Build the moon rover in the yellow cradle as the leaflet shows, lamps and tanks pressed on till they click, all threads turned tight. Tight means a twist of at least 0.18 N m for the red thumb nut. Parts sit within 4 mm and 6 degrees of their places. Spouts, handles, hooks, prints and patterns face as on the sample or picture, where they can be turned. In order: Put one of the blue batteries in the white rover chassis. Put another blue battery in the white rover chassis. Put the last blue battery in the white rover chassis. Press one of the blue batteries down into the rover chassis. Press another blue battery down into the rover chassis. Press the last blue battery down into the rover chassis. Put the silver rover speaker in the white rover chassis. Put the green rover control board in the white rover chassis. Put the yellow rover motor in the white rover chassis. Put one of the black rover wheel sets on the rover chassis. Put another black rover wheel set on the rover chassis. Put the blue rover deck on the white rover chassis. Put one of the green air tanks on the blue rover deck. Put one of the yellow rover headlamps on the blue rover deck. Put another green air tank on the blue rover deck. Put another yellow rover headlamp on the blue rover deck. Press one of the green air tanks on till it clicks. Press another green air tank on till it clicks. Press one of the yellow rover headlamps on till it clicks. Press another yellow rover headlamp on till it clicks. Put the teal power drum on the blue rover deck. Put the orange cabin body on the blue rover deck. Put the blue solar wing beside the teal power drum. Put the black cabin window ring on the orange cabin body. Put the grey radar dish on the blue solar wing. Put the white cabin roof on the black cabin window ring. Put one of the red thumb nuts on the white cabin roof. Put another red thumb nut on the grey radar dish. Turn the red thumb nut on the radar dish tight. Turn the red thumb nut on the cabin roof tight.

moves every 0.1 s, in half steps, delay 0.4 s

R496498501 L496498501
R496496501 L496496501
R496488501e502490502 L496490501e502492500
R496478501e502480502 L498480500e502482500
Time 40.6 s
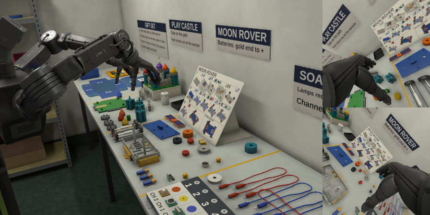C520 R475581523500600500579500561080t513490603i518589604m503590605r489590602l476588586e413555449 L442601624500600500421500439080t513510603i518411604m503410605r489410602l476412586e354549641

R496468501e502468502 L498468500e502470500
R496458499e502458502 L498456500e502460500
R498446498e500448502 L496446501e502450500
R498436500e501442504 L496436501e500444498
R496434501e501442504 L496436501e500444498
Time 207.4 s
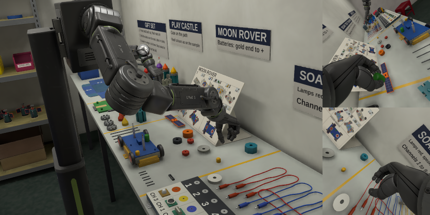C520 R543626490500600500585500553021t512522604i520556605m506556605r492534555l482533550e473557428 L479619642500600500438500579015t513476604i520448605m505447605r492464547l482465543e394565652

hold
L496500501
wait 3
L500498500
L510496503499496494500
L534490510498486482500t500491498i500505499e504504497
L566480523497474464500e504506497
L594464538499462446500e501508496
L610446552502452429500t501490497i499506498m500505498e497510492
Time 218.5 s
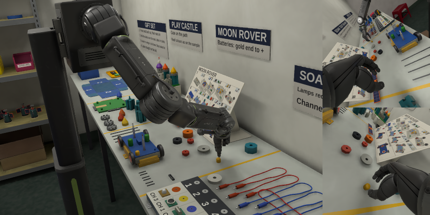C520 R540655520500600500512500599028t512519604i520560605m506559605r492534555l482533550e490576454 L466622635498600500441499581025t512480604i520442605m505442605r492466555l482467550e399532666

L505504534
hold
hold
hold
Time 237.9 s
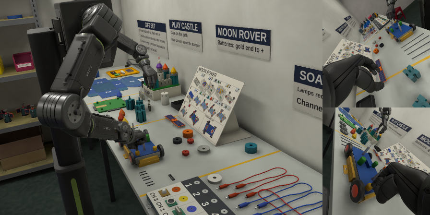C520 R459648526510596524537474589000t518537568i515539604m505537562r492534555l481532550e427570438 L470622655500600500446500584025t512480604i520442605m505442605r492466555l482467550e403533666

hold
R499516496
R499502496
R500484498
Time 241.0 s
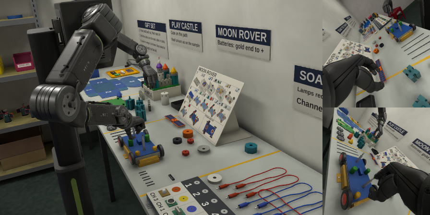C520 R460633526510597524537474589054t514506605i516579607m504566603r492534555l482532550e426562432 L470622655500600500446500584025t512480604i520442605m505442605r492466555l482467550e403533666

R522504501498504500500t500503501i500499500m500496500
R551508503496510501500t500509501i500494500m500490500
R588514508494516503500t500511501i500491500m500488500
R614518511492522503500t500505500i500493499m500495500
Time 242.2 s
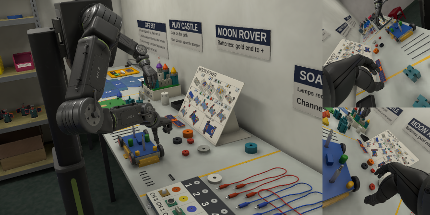C520 R492638529510598515556482581048t513511605i519573606m505571605r492534554l482533549e442579442 L470622655500600500446500584025t512480604i520442605m505442605r492466555l482467550e403533666

R639518515493528505500
R639518515493528505500
R639520513495528505500
R641520513495528505500
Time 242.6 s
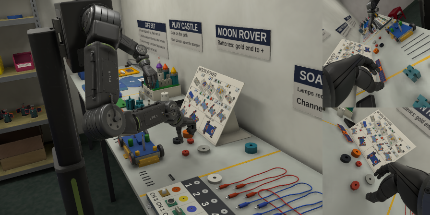C520 R516642531509599510569487571056t513506605i520575606m505575605r492534555l482533550e455587452 L470622655500600500446500584025t512480604i520442605m505442605r492466555l482467550e403533666

R641520513495528505500
R641520515495528507500
R639522513495528507500
R633524512495526507500
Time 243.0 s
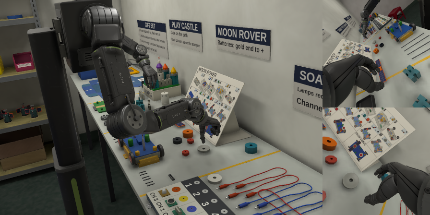C520 R539646533506600505580492559059t513504605i520576606m505576605r492534555l482533550e469592466 L470622655500600500446500584025t512480604i520442605m505442605r492466555l482467550e402533666

R606524510497522505500
R576524508498516502500
R543518502
R522510499
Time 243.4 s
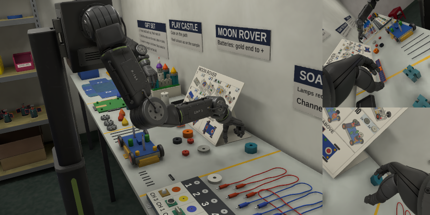C520 R563649536502600501589498546059t513504605i520576606m505576605r492534555l482533550e485590482 L470622655500600500446500584025t512480604i520442605m505442605r492466555l482467550e402533666

R508504497
hold
hold
hold
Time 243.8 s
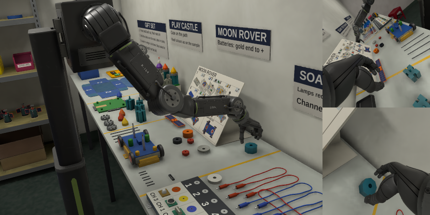C520 R576653537499600500592500538059t513504605i520576606m505576605r492534555l482533550e494586491 L470622655500600500446500584025t512480604i520442605m505442605r492466555l482467550e402533666

R498484498
R498472498
R497472496
hold
hold
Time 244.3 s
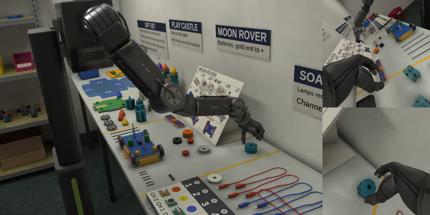C520 R577654537500600500593500538059t513504605i520576606m505576605r492534555l482533550e494586492 L470622655500600500446500584025t512480604i520442605m505442605r492466555l482467550e402533666

hold
hold
Rt504502500i500503499
Rt525514499i501514496m500509501r500499504l501500501
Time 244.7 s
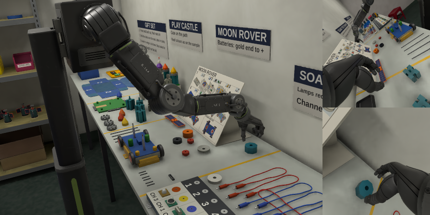C520 R577650537500600500593500538059t513504605i520576606m505576605r492534555l482533550e493586490 L470622655500600500446500584025t512480604i520442605m505442605r492466555l482467550e402533666

Rt543536489i501527490m499526498r498508529l500498511
Rt542556474i502534483m499538491r494543545l494517533
Rt517565462i501526485m498537484r493580526l484554531
Rt492552467i500514489m499527483r494575501l483566511
Rt484529481i500507493m499514490r500544485l487551490
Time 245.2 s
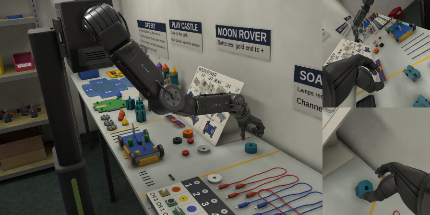C520 R577650537500600500593500538059t538516604i521590602m505586606r492532564l482532553e493586490 L470622655500600500446500584025t512480604i520442605m505442605r492466555l482467550e402533666

Rt491509495i499501499m500504497
Rt496495505i495482514m499482513r501496503l499505496
Rt494483510i492454523m499442516r502463514l502483510
Rt485471510i494434517m501418488r504427497l511448508
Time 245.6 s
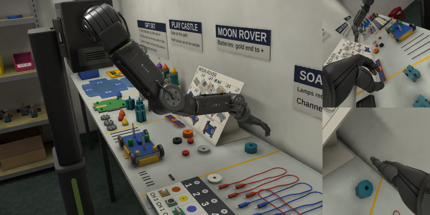C520 R577650537500600500593500538025t553583564i522616586m504627588r485614590l466594580e493586490 L470622655500600500446500584025t512480604i520442605m505442605r492466555l482467550e402533666

Rt476464501i498442505m502433464r505429466l515437485
Rt475468494i500466498m503468463r505458455l512454467
Rt484480495i501486497
Rt492490498i500496499m500498494l503497487
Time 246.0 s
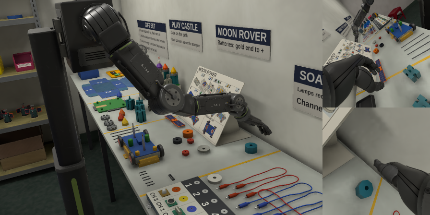C520 R577650537500600500593500538000t543570574i514575607m502569603r487576601l469578587e493586490 L470622655500600500446500584025t512480604i520442605m505442605r492466555l482467550e402533666

Rt496497499i500497499m500499495r500500497l501500495
R488498498500498498500t498499499l501500496
R467496496500494498500i500499500m500500498
R435494495501486496500t499500498l500500498
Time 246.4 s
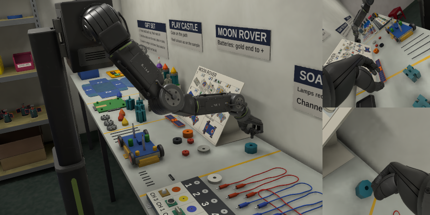C520 R577650537500600500593500538000t520538569i514542605m505537566r492534557l481532554e493586490 L470622655500600500446500584025t512480604i520442605m505442605r492466555l482467550e402533666

R404490493503478494500
R380488492505472493500
R368488492505470493500
R362488493507468493500
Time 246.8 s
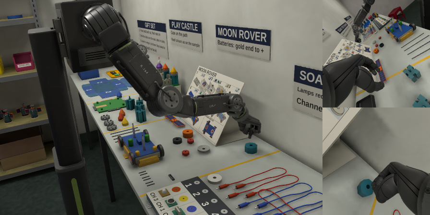C520 R572649537501600500591499541000t518537568i514541605m505536563r492534556l482532551e490588487 L470622655500600500446500584025t512480604i520442605m505442605r492466555l482467550e402533666

R362490493507468493500e421498410
R361490491507468493500e426488413
R361490491507468493500
R359488491507468493500
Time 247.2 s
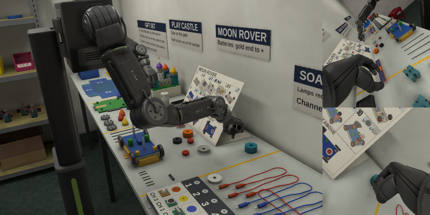C520 R552647536506600503583494555000t518538567i515540604m505536563r492534556l481532550e475592473 L470622655500600500446500584025t512480604i520442605m505442605r492466555l482467550e402533666

R359488491509468495500
R361488491509468495500
R362488493509468495500
R362490493509468495500
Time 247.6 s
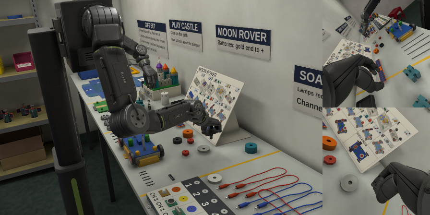C520 R530646535510599508572488568000t518538567i515540604m505536563r492534556l481532550e462590459 L470622655500600500446500584025t512480604i520442605m505442605r492466555l482467550e403533666

R362490493509468495500
R363490490510468497500
R365492490510468497500
R382498490508472497500
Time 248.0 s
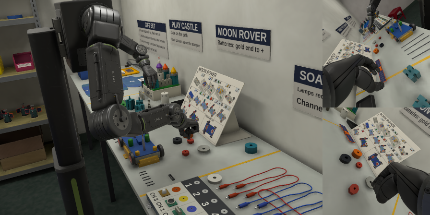C520 R507644535512598514558482579000t518538567i515540604m505536563r492534556l481532550e451585449 L470622655500600500446500584025t512480604i520442605m505442605r492466555l482467550e403533666

R406506493506480499500
R439508494504486499500
R465508497
hold
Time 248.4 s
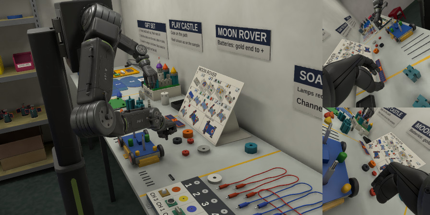C520 R485642534511597521542476587000t518538567i515540604m505536563r492534556l481532550e443578441 L470622655500600500446500584025t512480604i520442605m505442605r492466555l482467550e403533666

hold
hold
hold
R498506498502500500500
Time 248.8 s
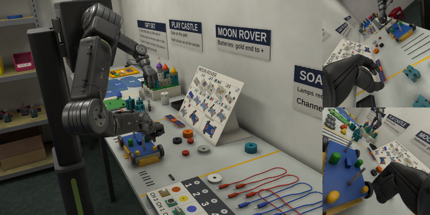C520 R477644534510597523537475589000t518538567i515540604m505536563r492534556l481532550e441576439 L470622655500600500446500584025t512480604i520442605m505442605r492466555l482467550e403533666

R496514499
R498520498
R498522498
R497524496
R497524496
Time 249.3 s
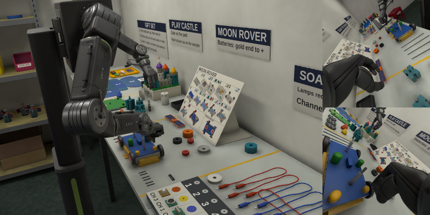C520 R477645534510597524537474589000t518538567i515540604m505536563r492534556l481532550e441576440 L470622655500600500446500584025t512480604i520442605m505442605r492466555l482467550e403533666

R499524496
R499524496
R499534494
R499544494i500502501
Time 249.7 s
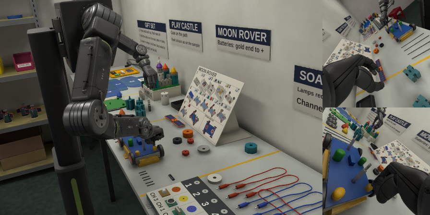C520 R476649534510596524537474589000t518538567i515540604m505536563r492534556l481532550e441577441 L470622655500600500446500584025t512480604i520442605m505442605r492466555l482467550e403533666

R499544494
R504500499500500500500i500502501
Ri500502501
R506502503
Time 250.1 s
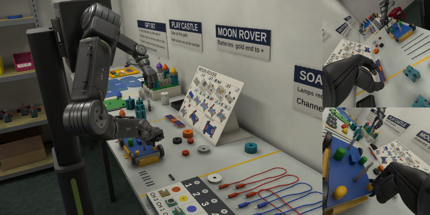C520 R476649534511596526537472589000t518537567i515540604m505536563r492534556l481532550e441577441 L469621654500600500446500584025t512480604i520442605m505442605r492466555l482467550e403533666

Ri499500500
Ri499501500
hold
R499500496i500502501
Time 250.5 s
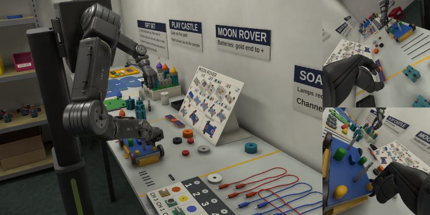C520 R477648534511596527537471588000t518537567i515540604m505536563r492534556l481532550e441577441 L470622655500600500446500584025t512480604i520442605m505442605r492466555l482467550e403533666

Ri499500500
R500490498498500500500
R499476496496500503500
R489452493i500501500
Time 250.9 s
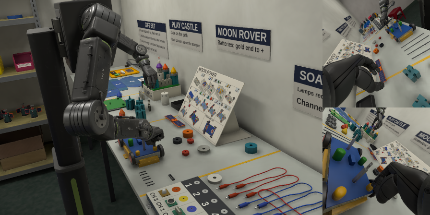C520 R477648534511596526537471589000t518537567i514540604m505536563r492534556l481532550e441577441 L470622655500600500446500584025t512480604i520442605m505442605r492466555l482467550e403533666

R474428487i500501500
R450424477i500501500
R425440466i500498500
R414482461
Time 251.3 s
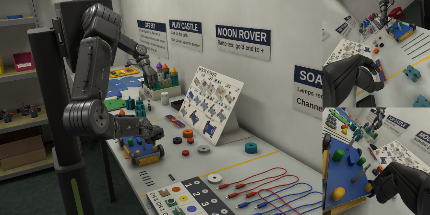C520 R476645534510596525537473589000t518537567i514540604m505536563r492534556l481532550e441576439 L470622655500600500446500584025t512480604i520442605m505442605r492466555l482467550e403533666

R423534466
R444566475i500501500
R470572486
R485558492
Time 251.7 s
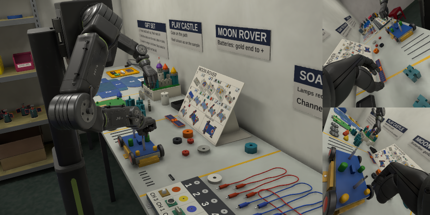C520 R466635529510596525537474589000t518537567i515540604m505536563r492534556l481532550e431567434 L470622655500600500446500584025t512480604i520442605m505442605r492466555l482467550e403533666

R495544495
R497532496
R499526496
R497528494
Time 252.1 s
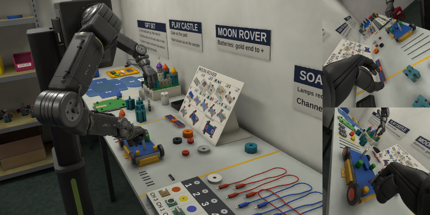C520 R459646526510596525537473589000t518537567i515540604m505536563r492534556l481532550e426568437 L470622655500600500446500584025t512480604i520442605m505442605r492466555l482467550e403533666

R497540494i499504502
R497544492i500500501
Ri499504501
R502500500500500500500i500501500
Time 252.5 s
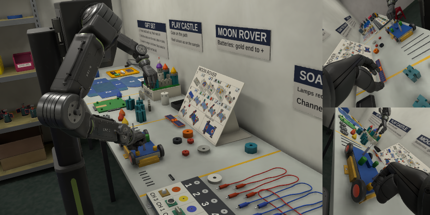C520 R459648526510596526537472589000t518537567i515540604m505536563r492534556l481532550e427569438 L470622655500600500446500584025t512480604i520442605m505442605r492466555l482467550e403533666

Ri500501500
Ri500501500
Ri500502501
Ri500502501
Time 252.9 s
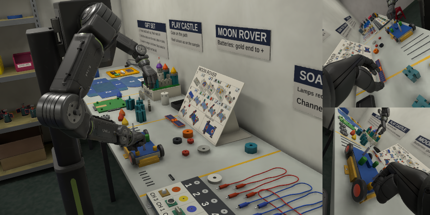C520 R459649526510596527537471588000t518537567i514541605m505536563r492534556l481532550e427569438 L469622654500600500446500584025t512480604i520442605m505442605r492466555l482467550e403533666

R500496498498500500500
R500484498496500501500i499502501
R500464498494498501500
R498438498
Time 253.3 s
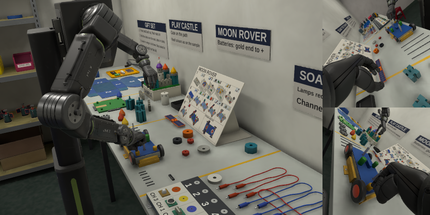C520 R459648527511596527537471588000t518537567i515539604m505536563r492534556l481532550e427569438 L470622655500600500446500584025t512480604i520442605m505442605r492466555l482467550e403533666

R500422498
R498424498
R500442498
R500466500
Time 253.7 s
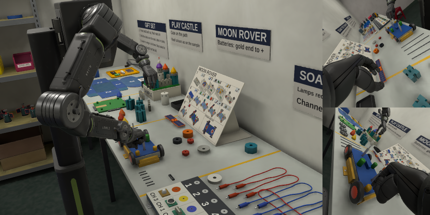C520 R459643526510596525537474589000t518537567i514540604m505536563r492534556l481532550e426567436 L470622655500600500446500584025t512480604i520442605m505442605r492466555l482467550e403533666

hold
hold
hold
hold
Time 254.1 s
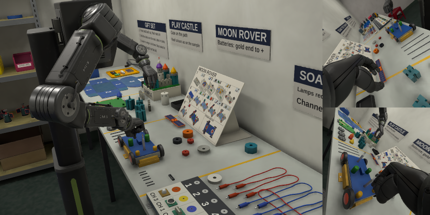C520 R459633526510597524536474589000t518537567i515540604m505536563r492534556l481532550e425562433 L470622655500600500446500584025t512480604i520442605m505442605r492466555l482467550e403533666

Rt500500501i500502501
Rt499499510i499507502m500500506
Rt498488530i500528504m499509525
Rt496465535i502541501m499532539l501500500
Rt496457525i505538498m500550534
Rt498466509m501544517
